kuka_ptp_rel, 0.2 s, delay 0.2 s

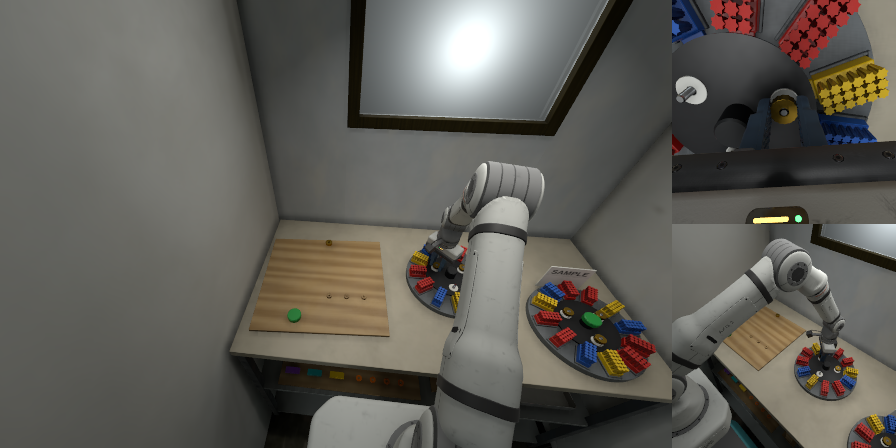R joints 14 54 89 0 37 -148, 645 -146 53, 1 0 -100, 72 69 0, 24. Torso joints 589. Base. Camera 7 158 807, 73 7 -67, 10 -99 0

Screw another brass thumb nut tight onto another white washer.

GRIP(16.6)
